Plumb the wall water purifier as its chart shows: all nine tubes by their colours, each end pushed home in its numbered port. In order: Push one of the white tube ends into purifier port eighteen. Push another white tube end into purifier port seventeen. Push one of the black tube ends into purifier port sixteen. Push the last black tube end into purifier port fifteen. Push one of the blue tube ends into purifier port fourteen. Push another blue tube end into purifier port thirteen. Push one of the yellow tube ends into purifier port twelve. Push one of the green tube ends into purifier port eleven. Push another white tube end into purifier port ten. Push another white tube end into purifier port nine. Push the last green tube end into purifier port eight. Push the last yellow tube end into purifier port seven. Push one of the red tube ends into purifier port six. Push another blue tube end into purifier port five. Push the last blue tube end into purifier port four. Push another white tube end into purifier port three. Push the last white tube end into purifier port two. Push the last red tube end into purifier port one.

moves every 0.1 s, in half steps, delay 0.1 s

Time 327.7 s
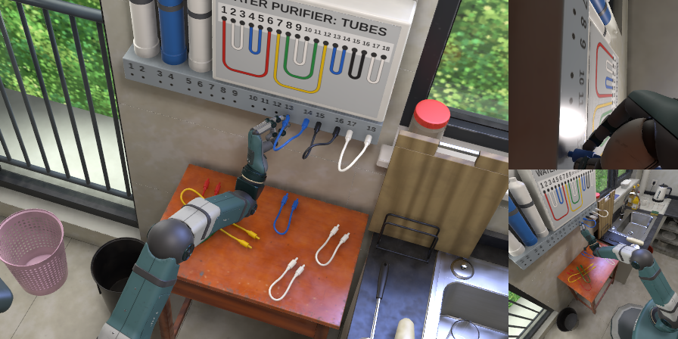C552 R533807532578467553452413515002t515534624i516557625m507545563e468798435

R502500504
R502500507499500502500t505531486i506469484
R504500511500496503500t506533484i507468482
R505500514
R506504515
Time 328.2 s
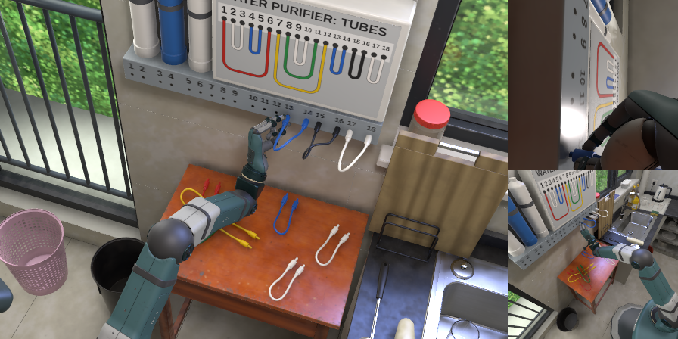C552 R533807533577467554453413514002t515534623i516556625m507545563e468799436

R507504518
R508506519499498502500
R508508519
R506508515
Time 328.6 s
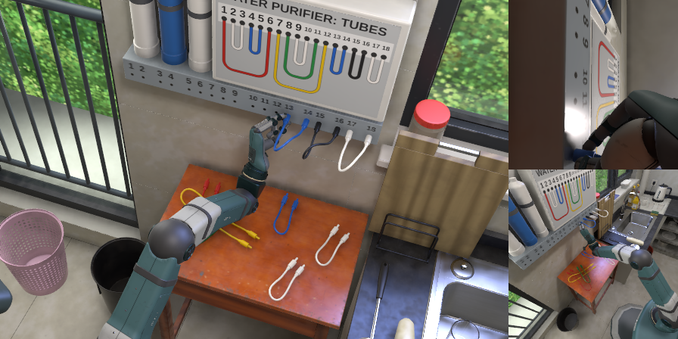C552 R534807534577467555453413514001t515535623i516557625m507545563e469800437

R508508516
hold
Rt505531485i507466481
hold
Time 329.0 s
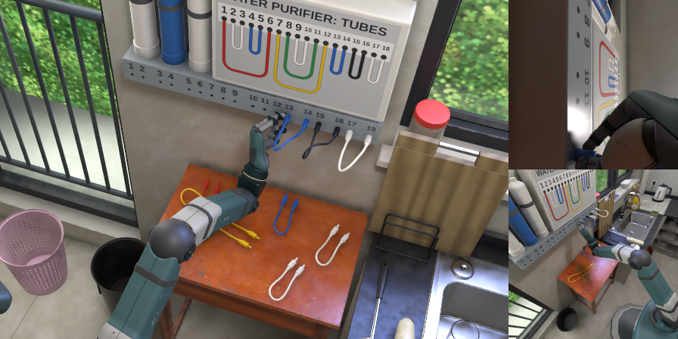C552 R534808535577467555453413513001t514535623i516557626m507545563e469800437

hold
R503506502499498502500
R500506493500498503500t504524490i505473487
R500506493t501508498i502490497
Rt499499500i500501500
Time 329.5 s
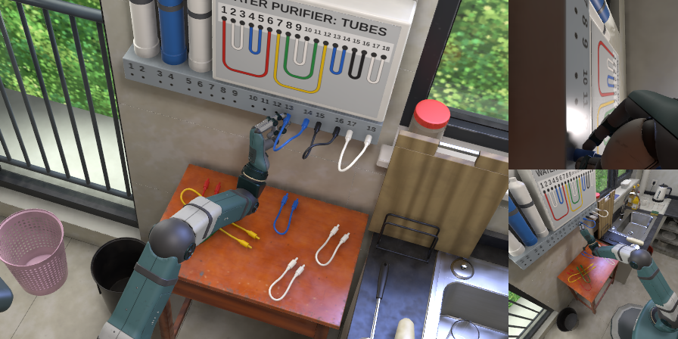C552 R534808534577467555454412512001t515535623i516558626m507545563e469799436

R501504496499500502500t499497500i499503500
Rt499495499i499504499
Rt500492501i499506499m500498503
Rt500495501i499506499m500498505
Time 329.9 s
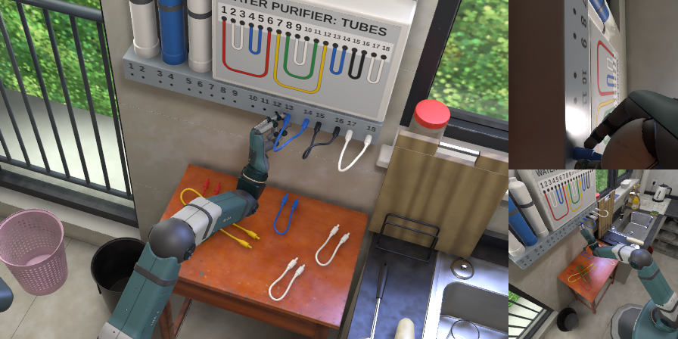C552 R534808534577468556454412513007t514532623i515563626m507545563e468799436

Rt501497501m499499507
R498500499i500501500
R489504492502498501500
R478510483500496503500t501498500i501500500m500500502
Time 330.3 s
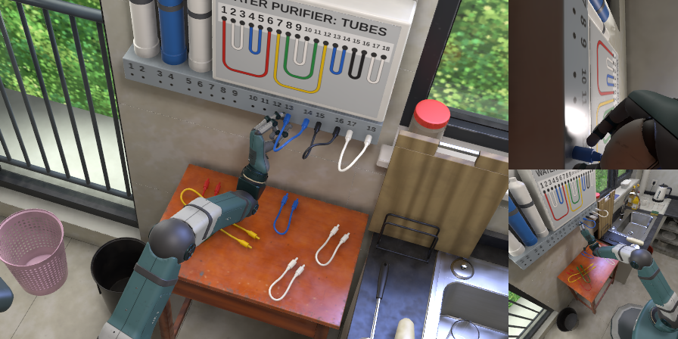C552 R534809533577468556454412513013t514527624i515568625m506543570e468799436

R463520472497498500500m500500502
R453532467492500501500m500500502
R448558466476504505500i499500500m500500502
R450582467463506509500m500501502
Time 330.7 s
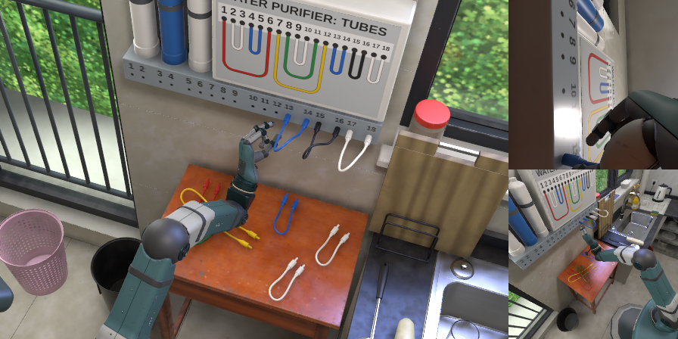C552 R525814528577472558456412516015t515526624i516568625m506543572e465795433

R451600468452508511500t500504499i500495499
R452612471443506512500t500501500i500498500
R449616471440506510500t501505500i501495499
R450616470438504508500t500500501i500500501m500500501
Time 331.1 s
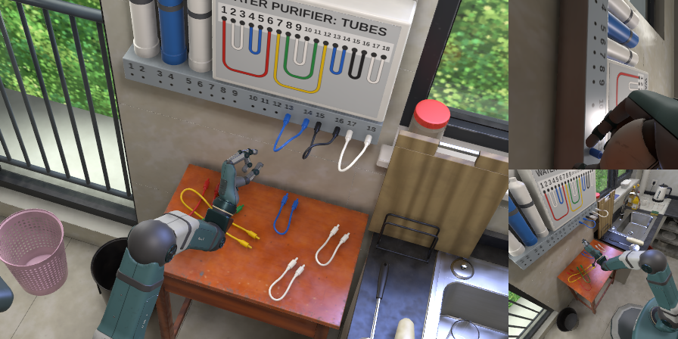C552 R515836522581499559464420548013t515527624i515566625m506544574e459788427

R451618473437500507500t500503499i500495499m500500499
R451618478437498507500t499499500i499501500m500500501
R450620493436494504500
R450618510438490503500t500498501m500500501
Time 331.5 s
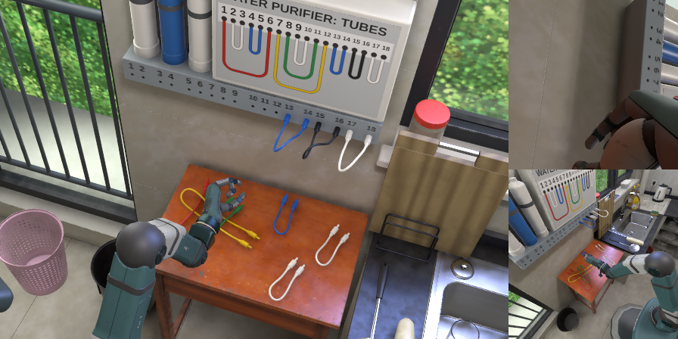C552 R504865517580531552466451580010t515529624i515565625m506544574e454784424

R451616531440486502500
R453610549446484502500
R457598560453484502500
R460586563459484501500
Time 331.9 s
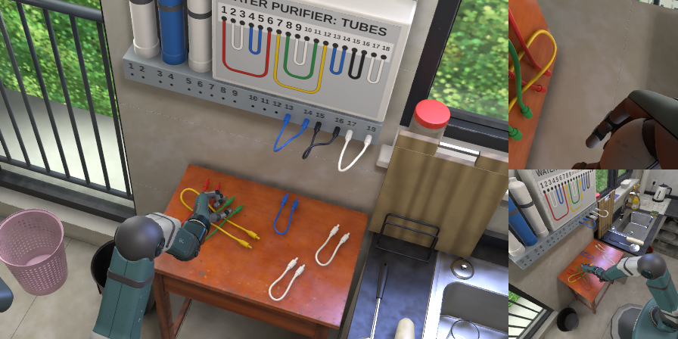C552 R496886523575548545459480589012t515528624i515565625m506544575e453787429

R465570556467486500500
R469556547474488501500
R476538535482492501500
R485526524487494500500
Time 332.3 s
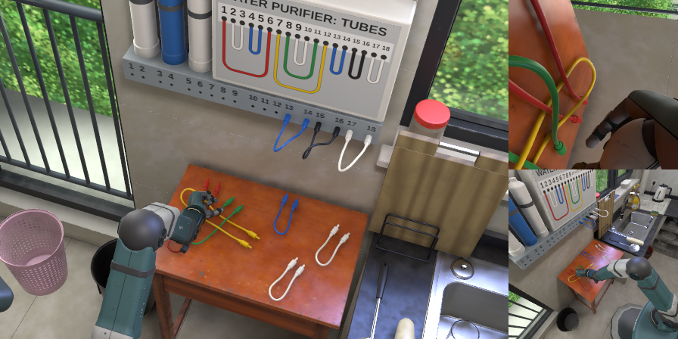C552 R490900534571558540452500587012t515528624i515565625m506544575e453795439

R490514513
hold
hold
hold
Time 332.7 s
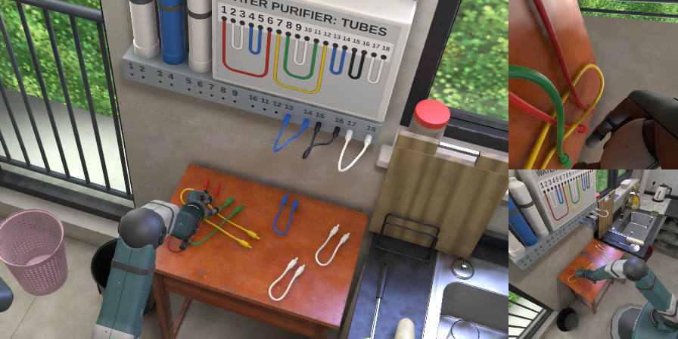C552 R489903536570560539450503586012t515528624i515565625m506544575e452797441

R507502508498500499500
R515506516498500496500t500499500i500502500
R525514527500502497500
R530516533502504501500
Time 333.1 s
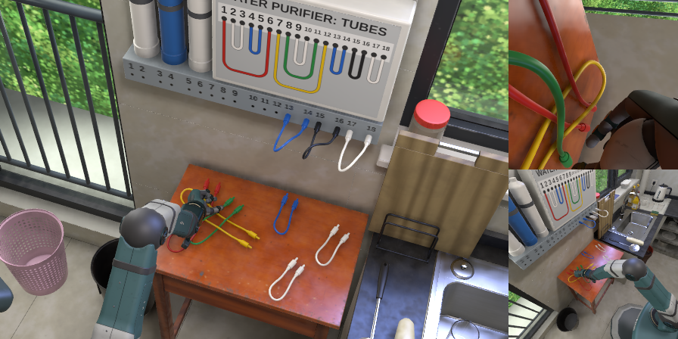C552 R491904538571559538450504586013t515527624i515566625m506544575e453798442

R527522531t500499500
R523526523502504501500
R518526513
R512520507
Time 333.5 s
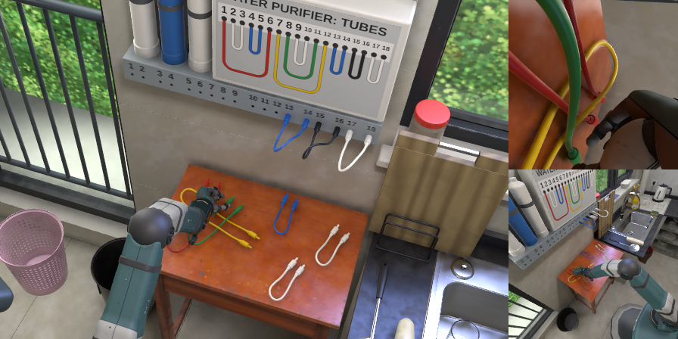C552 R497909544572559537452503588014t515526624i515567625m506544575e457806448

R506516505
R505512504500500500500
hold
hold
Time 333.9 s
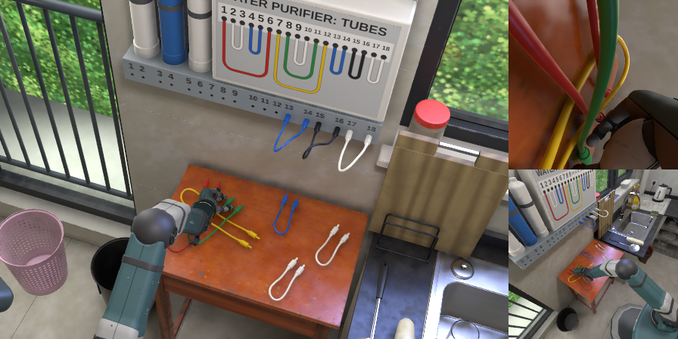C552 R498911545572559536453503588014t515526624i515567625m506544575e457808449

hold
Ri500500501
Rt500505500i500497501
Ri500496500
Rt500505500i500494500
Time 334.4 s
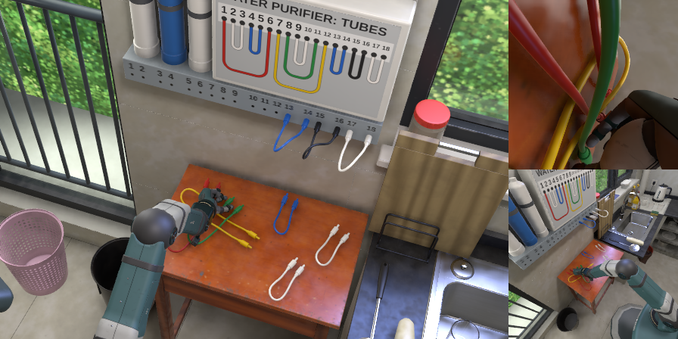C552 R498911545572559536453503588012t515528624i515566626m506544574e457808449

Rt500504500i501493500
Rt500504500i501494500
Rt500504500i501492499
Rt500503499i501493498
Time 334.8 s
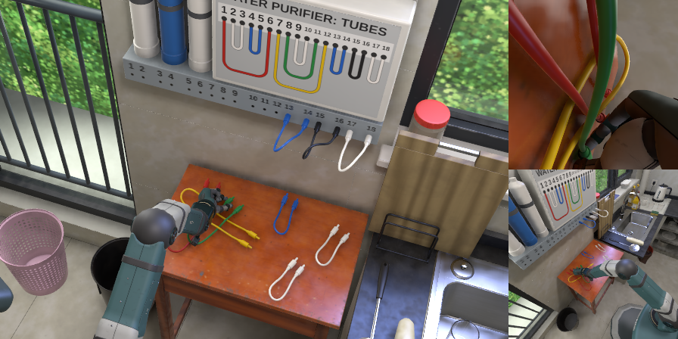C552 R498911545572559536453503588005t515532625i515562626m506544574e457808449

Rt501509497i502488496m500500497
Rt502515495i503485494
Rt502516494i503485494m500500497
Rt502516495i503485495m500500497
